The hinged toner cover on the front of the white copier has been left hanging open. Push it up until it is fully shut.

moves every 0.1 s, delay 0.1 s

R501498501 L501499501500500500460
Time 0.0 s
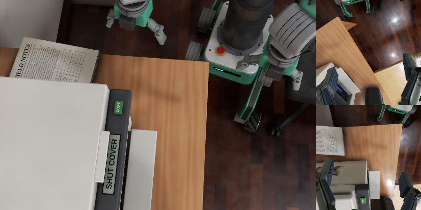C570 R487725380500600500594500466116e473652462 L565723349500600500594500465116e627647404

L498504499498503502460
L494512495496507504460
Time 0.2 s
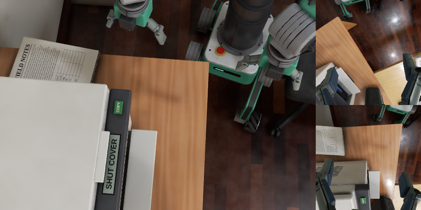C570 R487725380500600500594500466116e473652462 L564724349499600499593500464116e627647404

L488521490494511506500
R502499500 L482529486492513508460
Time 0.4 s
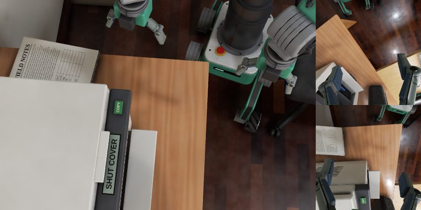C570 R487725380500600500594500465116e473652462 L562727348497600496591502459092e627647403

L479533484491515509460
L478533484490515510460
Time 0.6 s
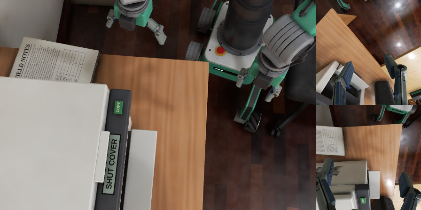C570 R487725380500600500594500465116e473652462 L558734344490599491586504450060e626649400

L477532484490515510460
L476531484491515510475
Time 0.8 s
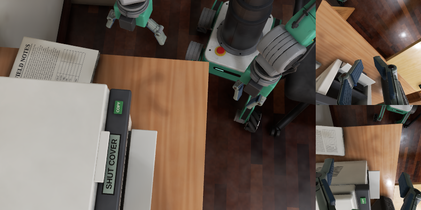C570 R487725380500600500594500465116e473652462 L551743340480597485578506438011e624653394

L475531484491515509500
L475531484490515509500
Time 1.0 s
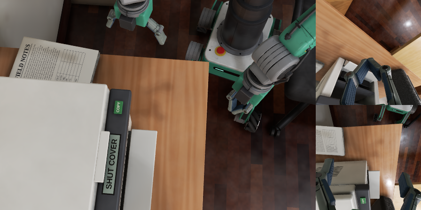C570 R487725380500600500594500465116e473652462 L547748337474595483572507431000e623656392

L474531485490515510500
L474530486491515510500
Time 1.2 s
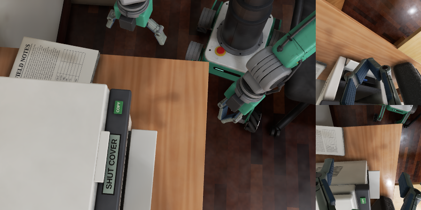C570 R487725380500600500594500465116e473652462 L542755334466592480564506423000e621660387

L474531486491515510500
L474531486490515510500
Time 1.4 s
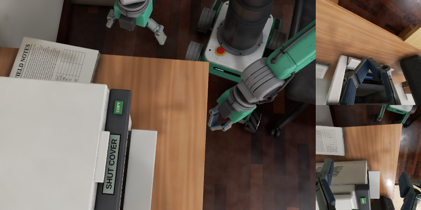C570 R487725380500600500594500465116e473652462 L536762331458588478554505416000e620666382

L474531487490515510500
L473531488490515510500
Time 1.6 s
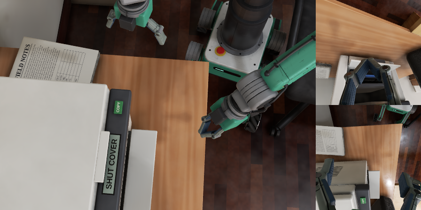C570 R487725380500600500594500465116e473652462 L530769328450583477544503410000e619673376

L473531489491515509500
L473531490491515509500
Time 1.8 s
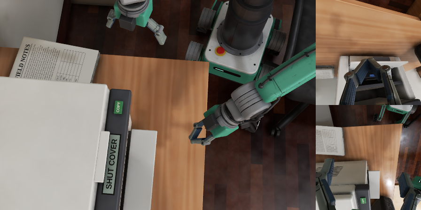C570 R487725380500600500594500465116e473652462 L524776325442578478534499406000e618682371

L474530493491515510500
L477528495491514510500
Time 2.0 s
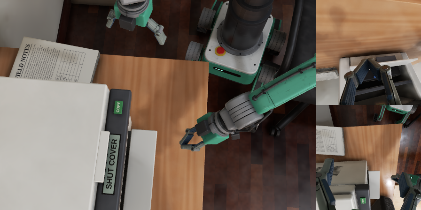C570 R487725380500600500594500465116e473652462 L516785323433572481521494402000e618700363

L482523497492512508500
L486518499494509506500
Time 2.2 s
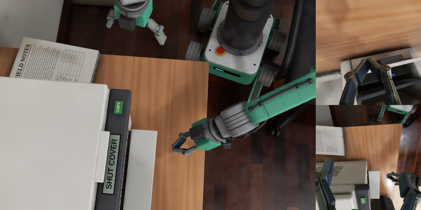C570 R487725380500600500594500465116e473652462 L513789322429568483514490401000e619706361

L492510500496505504500
L498504500
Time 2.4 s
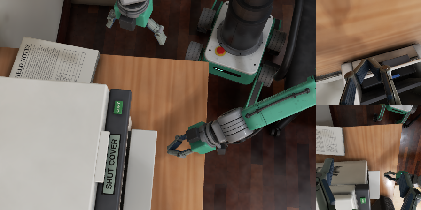C570 R487725380500600500594500465116e473652462 L510793322425565485508487401000e620715359

hold
hold
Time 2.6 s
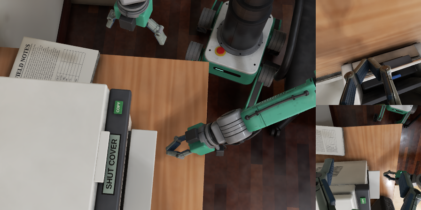C570 R487725380500600500594500465116e473652462 L509794322425564485508486401000e620718358

L501498501
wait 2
L502496502
hold
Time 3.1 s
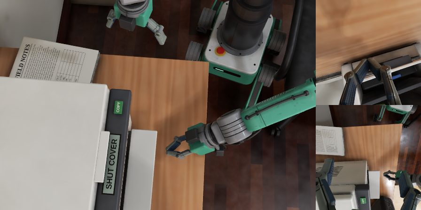C570 R487725380500600500594500465116e473652462 L509794322425564485508486401000e620718358

hold
hold
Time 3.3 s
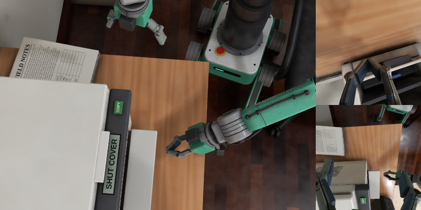C570 R487725380500600500594500465116e473652462 L510793322425564485508486401000e620717358

L493502502
L485505503
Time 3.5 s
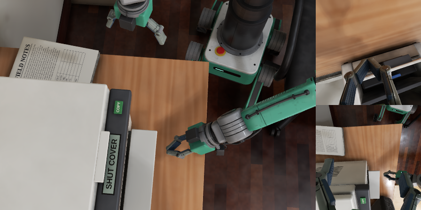C570 R487725380500600500594500465116e473652462 L510793322425564485508486401000e620717358

L479502504
L479494502500500500500
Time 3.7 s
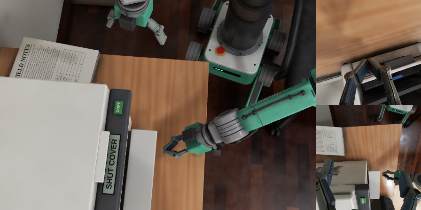C570 R487725380500600500594500465116e473652462 L506795322425564485508486401000e617720359

L486484502
L493475501
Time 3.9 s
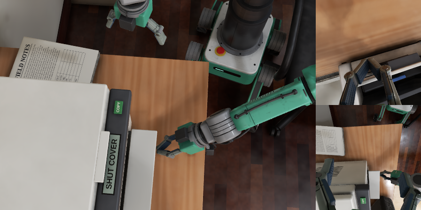C570 R487725380500600500594500465116e473652462 L501794323425564485508487401000e613722361

L496471501
L494471502
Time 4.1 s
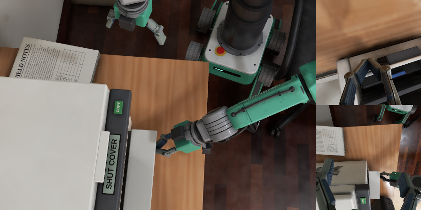C570 R487725380500600500594500465116e473652462 L500790323425564485508487401000e612720362

L490473502500500500500
L486476502
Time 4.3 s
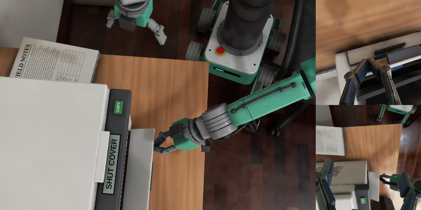C570 R487725380500600500594500465116e473652462 L498784323425564485508486401000e611716362

L483480503
L482485503
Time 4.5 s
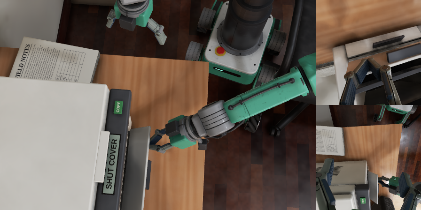C570 R487725380500600500594500465116e473652462 L495779323425565485508487401000e609714364

L482490503
L485494502
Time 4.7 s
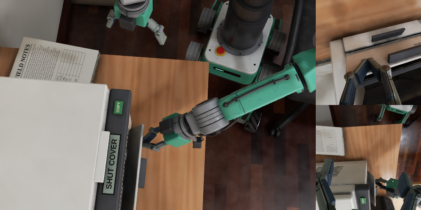C570 R487725380500600500594500465116e473652462 L491776323425565485508487401000e605715366

L489496502
L493497502
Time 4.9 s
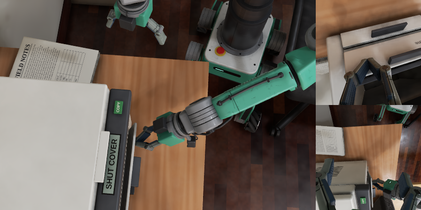C570 R487725380500600500594500465116e473652462 L487775323425565485508487401000e601718369

L497498502
hold
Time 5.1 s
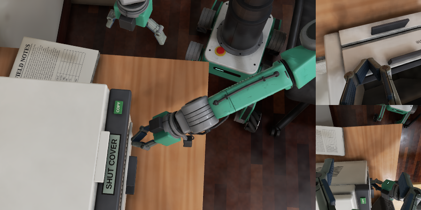C570 R487725380500600500594500465116e473652462 L485775324425565485508487401000e599719370

hold
hold
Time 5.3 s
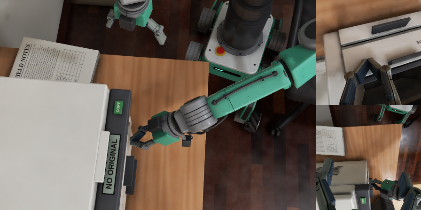C570 R487725380500600500594500465116e473652462 L485775324425565485508487401000e599719370

hold
hold
L503498501
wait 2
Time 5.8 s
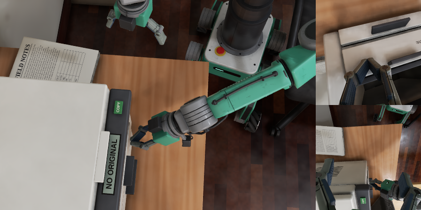C570 R487725380500600500594500465116e473652462 L485775324425564485508487401000e600718369

hold
L513496500
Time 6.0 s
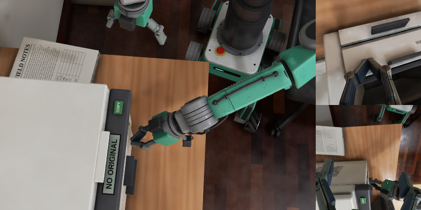C570 R487725380500600500594500465116e473652462 L485775324425564485508487401000e600718369

L527492499500500500540
L540484497500500500540e537473482
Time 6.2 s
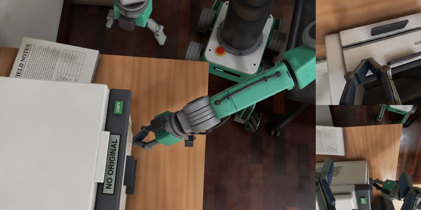C570 R487725380500600500594500466116e473652462 L488774323425565485508486401000e601717368

L546477498500500500540e543469483
L548471498500500500540e545469486
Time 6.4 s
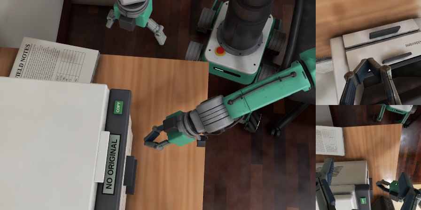C570 R487725380500600500594500465116e473652462 L497771323425564485508486401000e609710364

L545469498500501500540e542471491
L537472499500501500540e534479494
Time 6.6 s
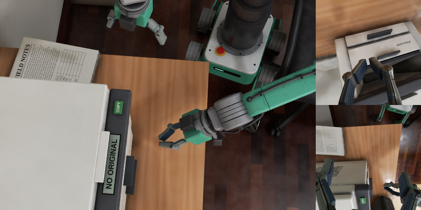C570 R487725380500600500594500465116e473652462 L507765322425564484509486401018e619702361

L526478500501500500540
L514487501501500499540
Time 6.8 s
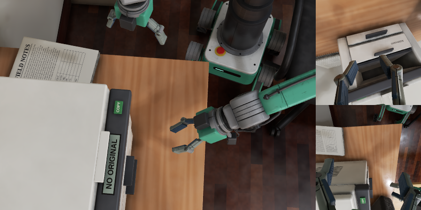C570 R487725380500600500594500465116e473652462 L514760322425564485508486401051e627696360

L505495501500501499540
L501498501500501500531
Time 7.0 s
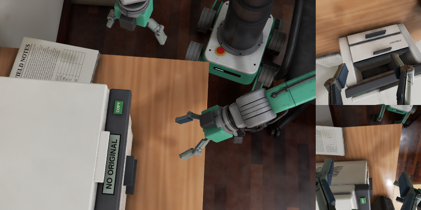C570 R487725380500600500594500465116e473652462 L516758322425565485508487401098e631693360

hold
hold
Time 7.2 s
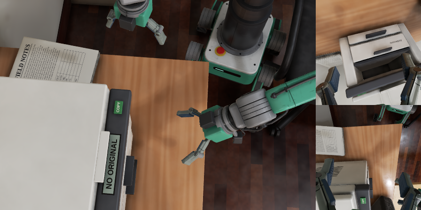C570 R487725380500600500594500465116e473652462 L516758321425564485508487401116e631694360

hold
hold
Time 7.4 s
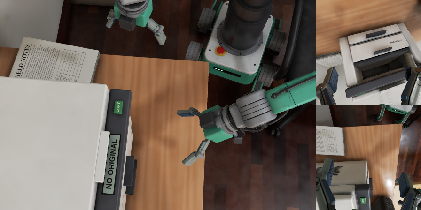C570 R487725380500600500594500465116e473652462 L516758321425564485508487401116e631694360

hold
hold
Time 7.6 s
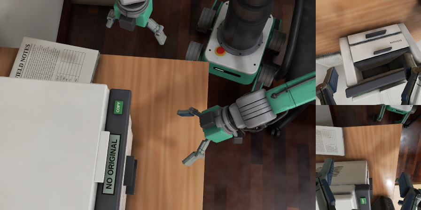C570 R487725380500600500594500465116e473652462 L516758321425564485508487401116e631694360

hold
hold
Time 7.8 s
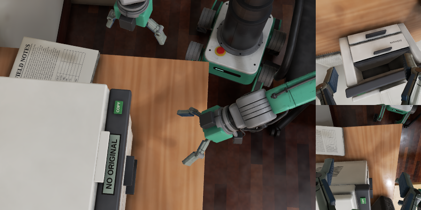C570 R487725380500600500594500465116e473652462 L516758321425564485508487401116e631694360

hold
hold
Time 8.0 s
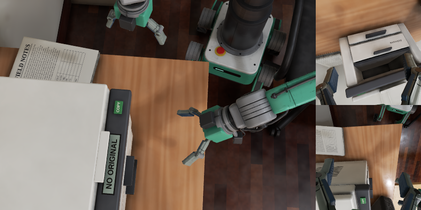C570 R487725380500600500594500465116e473652462 L516758321425564485508487401116e631694360

done
